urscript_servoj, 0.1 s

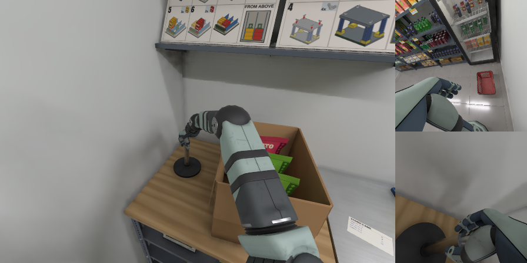R joints 125 32 -15 63 -10 -23 -17, 615 -511 1056, -2 0 -100, 98 -21 -2, 28, tips 12 18 105, 18 59 106, 4 59 106, -11 59 103. L joints 160 -12 -77 79 64 -95 20, 201 475 1459, 36 5 -93, 83 -47 30, 81, tips 13 10 103, 18 -89 104, 3 -89 105, -11 -90 102. Torso joints 821. Base. Head -47 33. Camera 115 -66 1575, 57 -61 -54, -73 -68 0
servoj([2.1770, 0.5503, -0.2624, 1.0916, -0.1732, -0.3949, -0.2999]) # right
rq_move(165) # right
set_thumb([0.012, 0.018, 0.105]) # right
set_index([0.018, 0.059, 0.106]) # right
set_middle([0.004, 0.059, 0.106]) # right
set_ring([-0.011, 0.059, 0.103]) # right
servoj([2.7965, -0.2092, -1.3505, 1.3867, 1.1107, -1.6657, 0.3492]) # left
rq_move(0) # left
set_thumb([0.013, 0.010, 0.103]) # left
set_index([0.018, -0.089, 0.104]) # left
set_middle([0.003, -0.089, 0.105]) # left
set_ring([-0.011, -0.090, 0.102]) # left
set_torso([0.821])
set_base([0.000, 0.000, 0.0000])
set_head([-0.8191, 0.5733])

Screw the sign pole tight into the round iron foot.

servoj([2.1582, 0.5890, -0.2590, 1.0373, -0.2656, -0.4522, -0.3838]) # right
rq_move(171) # right
set_thumb([0.013, 0.019, 0.105]) # right
set_index([0.018, 0.058, 0.106]) # right
set_middle([0.003, 0.059, 0.106]) # right
set_ring([-0.011, 0.058, 0.103]) # right
servoj([2.7972, -0.2089, -1.3496, 1.3868, 1.1114, -1.6648, 0.3492]) # left
set_base([0.000, 0.000, -0.0002])
